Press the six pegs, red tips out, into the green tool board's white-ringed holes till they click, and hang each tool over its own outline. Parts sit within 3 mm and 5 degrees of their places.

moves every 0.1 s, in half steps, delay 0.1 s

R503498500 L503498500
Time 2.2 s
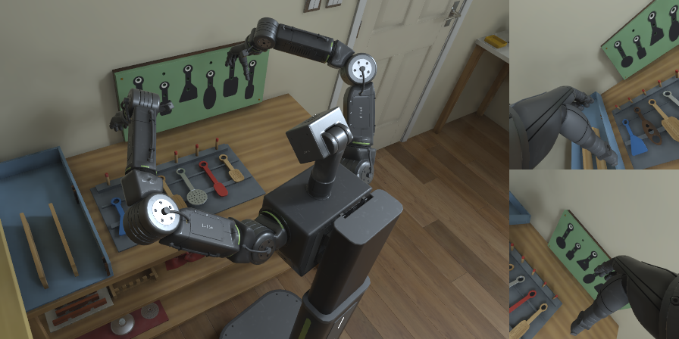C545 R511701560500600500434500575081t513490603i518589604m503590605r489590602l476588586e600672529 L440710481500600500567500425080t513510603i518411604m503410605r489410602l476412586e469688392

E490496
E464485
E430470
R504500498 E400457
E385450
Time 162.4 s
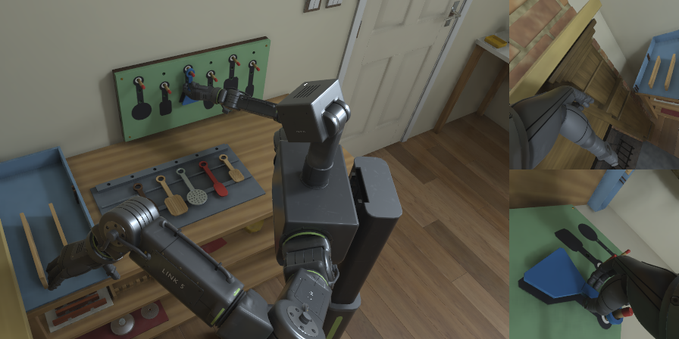C545 R468756610448503585415501448024t511521605i520557605m505557605r491535547l481535543e572738546 L446680353500600500600500501080t513510603i518411604m503410605r489410602l476412586e531658316

Rt501499500r500499504l501498505
Rr500499506
Rl500500503
Rr500500504l500500501
Rr500500502l500500501
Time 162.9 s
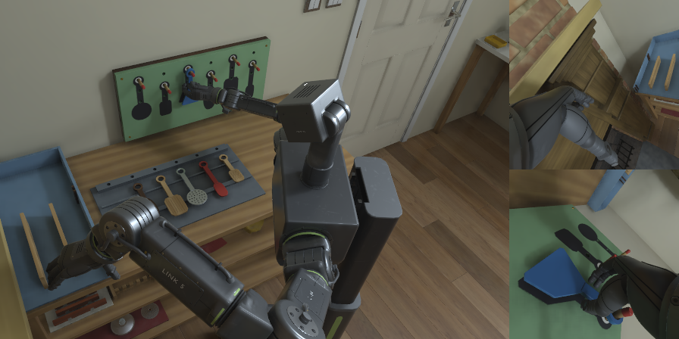C545 R468756610448503585415501448029t512519605i520560605m505560605r491534554l482533548e572738546 L446680353500600500600500501080t513510603i518411604m503410605r489410602l476412586e531658316

hold
Rl501500501
hold
hold
Rl500500501
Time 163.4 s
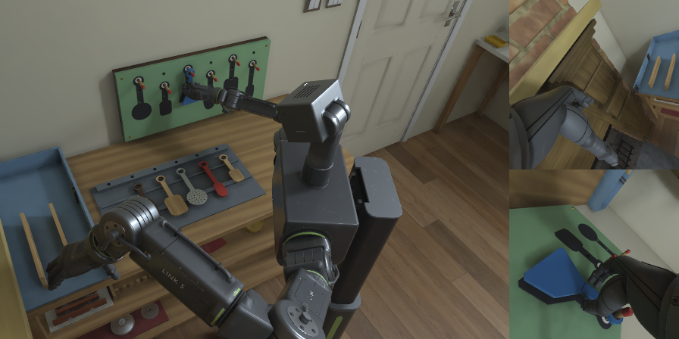C545 R468756610448503585415501448029t512519605i520560605m505560605r491534555l482533549e572738546 L446680353500600500600500501080t513510603i518411604m503410605r489410602l476412586e531658316

hold
hold
R515500477
R531500451499500498500
R555508416491500494500
R573514393479500488500
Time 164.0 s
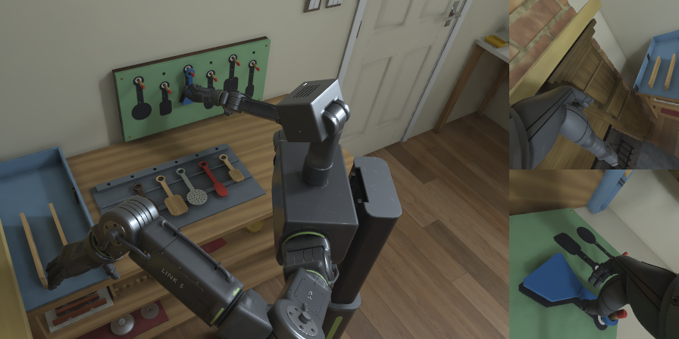C545 R470757606448504585415501448029t512519605i520560605m505560605r491534555l482533550e574739544 L445680353500600500600500501080t513510603i518411604m503410605r489410602l476412586e531658316

R583530386462500478500
R584542390448500469500
R573550410443500465500e567414501
R561552431443500465500e544436500
R554552441443500465500e530468493
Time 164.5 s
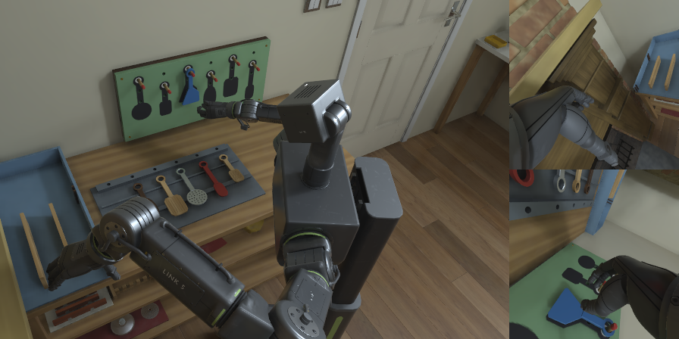C545 R486765585452537580414501448029t512519605i520560605m505560605r491534555l482533550e593732539 L446680353500600500600500501080t513510603i518411604m503410605r489410602l476412586e531658316

R554556441437500464500e522488489
R555560436433498462500e515506487
R559562435429498460500e507526483
R559564435428498458500e498546480
R559566435428500458500e488560477
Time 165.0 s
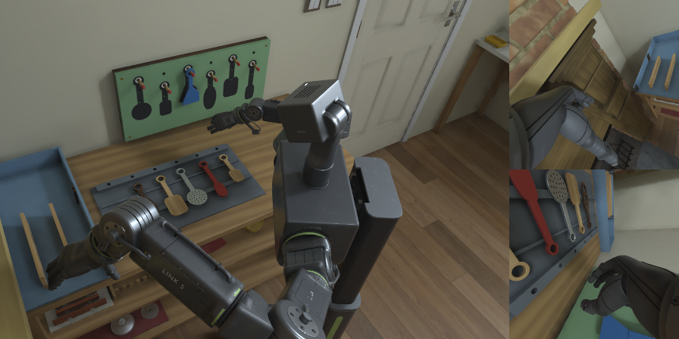C545 R498779572468578553414500448029t512519605i520560605m505560605r491534555l482533550e598729536 L446680353500600500600500501080t513510603i518411604m503410605r489410602l476412586e531658316

R559568438428500458500e479566478
R557568439431500459500e472568478
R550564447439500463500e471554487
R538556460455500471500e474536494
R524546475469500481500
